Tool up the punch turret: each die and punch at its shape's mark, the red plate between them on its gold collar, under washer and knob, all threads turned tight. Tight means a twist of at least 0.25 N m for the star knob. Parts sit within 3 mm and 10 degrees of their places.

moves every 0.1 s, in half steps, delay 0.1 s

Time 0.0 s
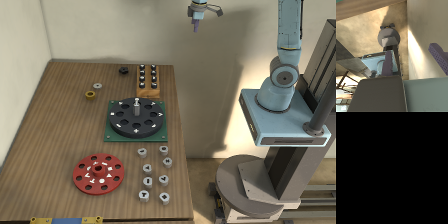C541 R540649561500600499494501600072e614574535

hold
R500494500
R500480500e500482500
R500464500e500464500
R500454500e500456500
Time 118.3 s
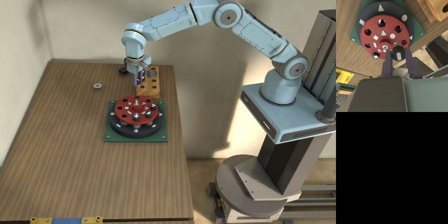C541 R477680491501600500559500581025e555607503

R455524403500516502500
R461532423500512502500
R472540443498508502500
R481540465498506500500
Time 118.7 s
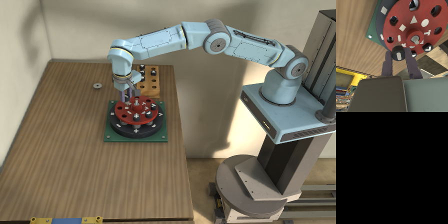C541 R469687474501600499566500575025e548626494

R492532486
R498524498
R500512500
R500504500
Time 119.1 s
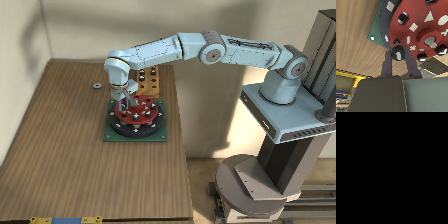C541 R468692472501600499567500574025e546632493

hold
hold
hold
R502502500
R502506500
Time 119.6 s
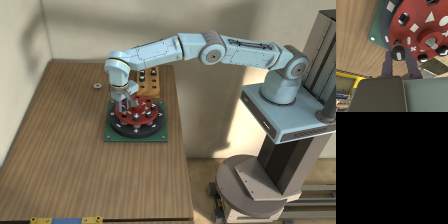C541 R468692472501600499567500574025e546631493

R502516498
R502526500
R502530500
R500530500
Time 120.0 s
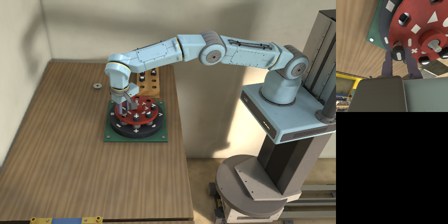C541 R469697471501600499567500574025e546632493

R500524500
R500516500
hold
hold
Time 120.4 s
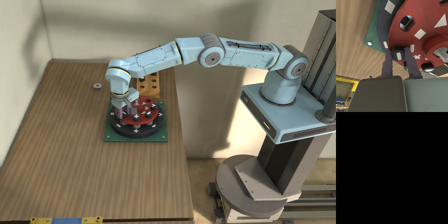C541 R468701471501600499567500574025e546634492

hold
R500504500500500500510
R500504500500500500506
hold
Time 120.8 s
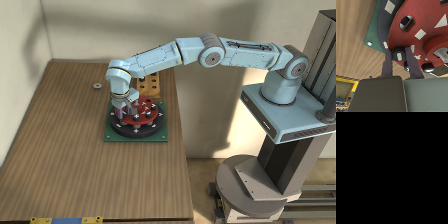C541 R469702471501600499567500574032e546634492

hold
R500492500
R500478498
R500466510500494500500
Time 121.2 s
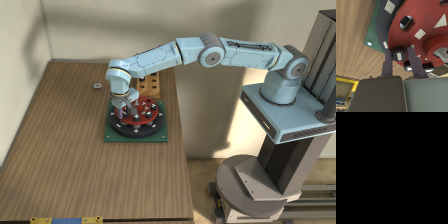C541 R468699471501600499567500574031e546633492

R503458528500486500500
R510464562500470500503
R517480595500452500500
R520496621500442500500
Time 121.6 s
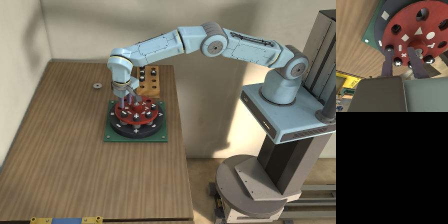C541 R470693484500600499549501587034e548621500

R520500631500438500500e509440590
R522500631500436498500
R523500633500434498500
R522500633500434500500
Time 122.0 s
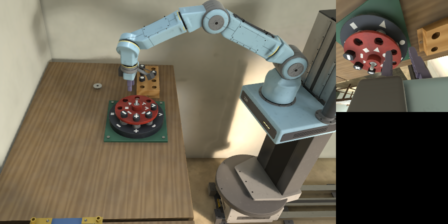C541 R475693513501600499503501600034e550610519

R522498633500434500500
R522498633500434500500
R520500633500434500500
R520502633500434500500
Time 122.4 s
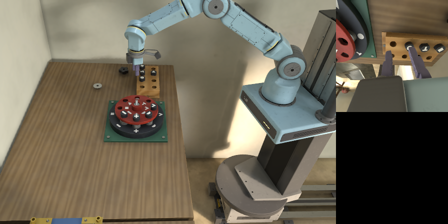C541 R479692542500600499455501589034e553607539

R520508631500434500500
R520518621500440500500
R518528605500448500500
R513534576500462500500
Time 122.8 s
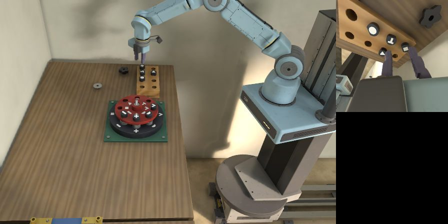C541 R484696569500600499420501561034e556610557

R505536538500480500500
R500526512
R500516502500498500500
R500506502
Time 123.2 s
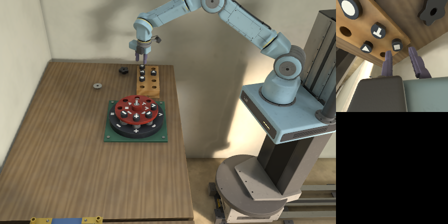C541 R484702574500600499415501553034e556614561

hold
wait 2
R502502498
R502508498
R502516498
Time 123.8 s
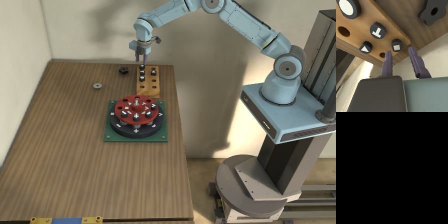C541 R485703574500600499415501553034e556614561

R502524500
R502528500
R500526502
R498520502
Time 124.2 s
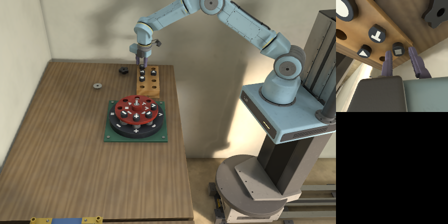C541 R485708574500600499415501553034e555617561

R498512500500500500466
R498504500
hold
hold
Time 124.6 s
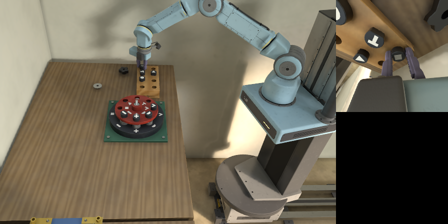C541 R485710574500600499415501553025e554618562

hold
hold
R500498500
R500488500
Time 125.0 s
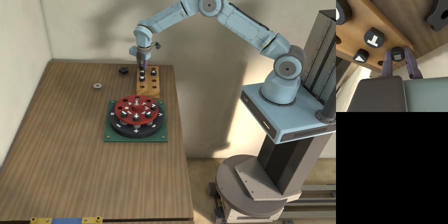C541 R485710574500600499415501553025e554618562

R500474498
R500444494
R495418482500496500500
R490414452500490500500
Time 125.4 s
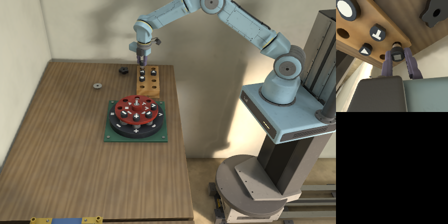C541 R484699572500600499414501552024e556612559

R485432420500484500500
R478462393502480500500
R476486379500476500500
R474498373500474500500
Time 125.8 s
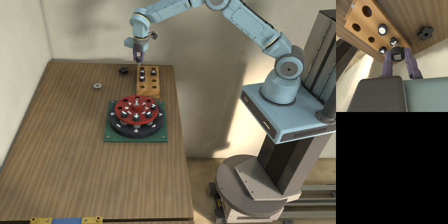C541 R480689550500600499408501539024e555606548

R476500373500474500500
R476498371500474500500
R476500373500474500500
R476500373500476500500
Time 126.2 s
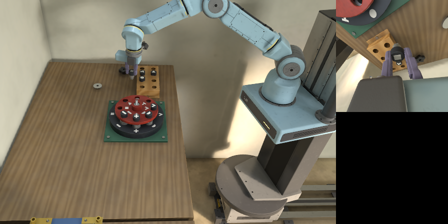C541 R475689522501600500402501519024e551610533

R476500373500476500500
R474500375500474502500
R476500381498476502500
R483502407500482500500
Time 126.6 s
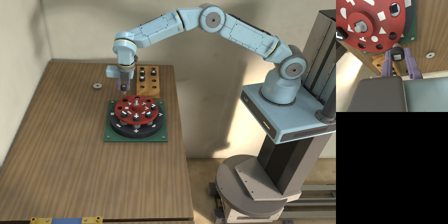C541 R470689495500600499400500501024e546619517

R488506434500488500500
R493512466500494500500
R498516488
R500512498
